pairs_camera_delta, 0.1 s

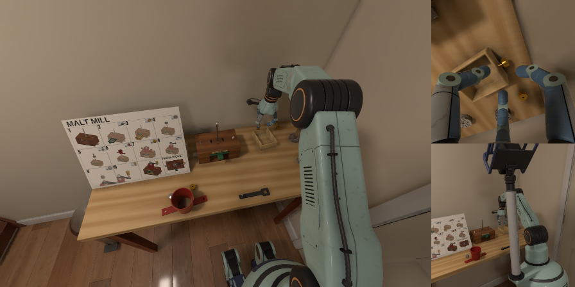R 243 -109 833, -2 60 80, 69 -57 44, 47, tips 0 -31 146, 27 16 146, -28 16 146. Base. Camera 1458, 0 -63 -77

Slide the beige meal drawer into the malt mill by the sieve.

position x=+0 y=+3 z=+5 rotation rx=+0.5 ry=+0.7 rz=+0.1 grip=+1 thumb thumb_x=+0 thumb_y=+0 thumb_z=+0 index index_x=+0 index_y=+0 index_z=+0 middle middle_x=+0 middle_y=+1 middle_z=+0
